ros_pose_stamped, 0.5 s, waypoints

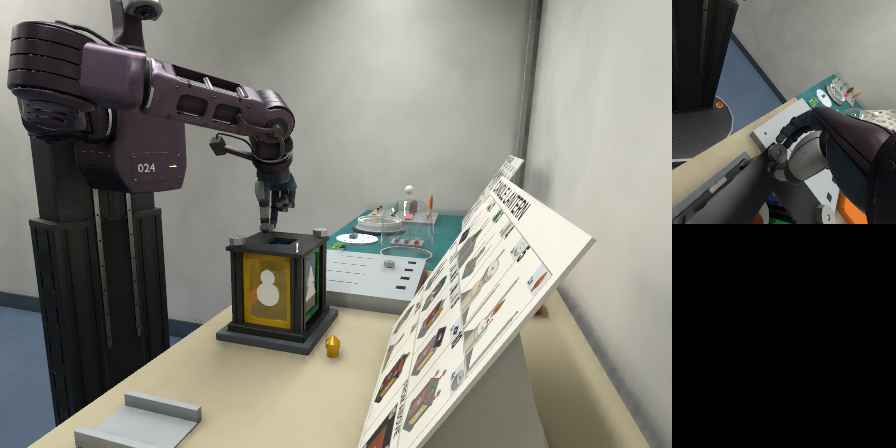R 413 1 135, 0 -7 -100, -52 85 -5, 27, tips 13 19 104, 20 59 105, 6 59 105, -8 34 56, -18 32 50. Base. Camera 900 -563 287, -51 84 -20, 85 52 2
pose: {position: {x: 0.4135, y: 0.0011, z: 0.1348}, orientation: {x: 0.269, y: -0.962, z: 0.031, w: 0.011}}
gripper: {position: 0.0269}
thumb: {thumb_x: 0.0129, thumb_y: 0.0195, thumb_z: 0.1044}
index: {index_x: 0.0199, index_y: 0.0587, index_z: 0.1050}
middle: {middle_x: 0.0057, middle_y: 0.0593, middle_z: 0.1054}
ring: {ring_x: -0.0080, ring_y: 0.0336, ring_z: 0.0556}
little: {little_x: -0.0177, little_y: 0.0324, little_z: 0.0501}
base: {forward: 0.0000, left: 0.0000, turn_left: 0.000}

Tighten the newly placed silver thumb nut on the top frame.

pose: {position: {x: 0.4132, y: 0.0007, z: 0.1342}, orientation: {x: 0.273, y: -0.961, z: 0.031, w: 0.009}}
gripper: {position: 0.0176}
thumb: {thumb_x: 0.0129, thumb_y: 0.0245, thumb_z: 0.1044}
index: {index_x: 0.0199, index_y: 0.0547, index_z: 0.1050}
middle: {middle_x: 0.0057, middle_y: 0.0542, middle_z: 0.1054}
ring: {ring_x: -0.0080, ring_y: 0.0336, ring_z: 0.0557}
little: {little_x: -0.0175, little_y: 0.0324, little_z: 0.0502}
base: {forward: 0.0000, left: 0.0001, turn_left: 0.000}
